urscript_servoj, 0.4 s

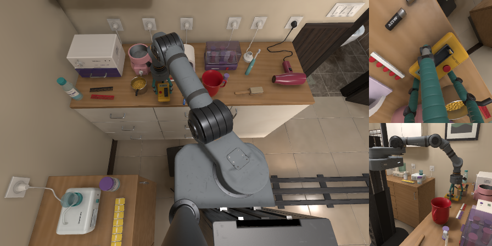R joints -35 11 79 61 -11 45 99, 611 289 36, 0 1 -100, -100 -6 0, 88. Torso joints 913. Base. Camera -1 168 903, 40 -1 -92, -2 -100 0
servoj([-0.6154, 0.1837, 1.3849, 1.0661, -0.1899, 0.7926, 1.7207])
rq_move(81)
set_torso([0.913])
set_base([0.000, 0.000, 0.0000])

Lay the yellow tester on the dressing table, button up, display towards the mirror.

servoj([-0.6129, 0.1807, 1.4435, 0.9988, -0.1945, 0.8029, 1.7856])
rq_move(44)
set_base([0.000, 0.000, 0.0002])
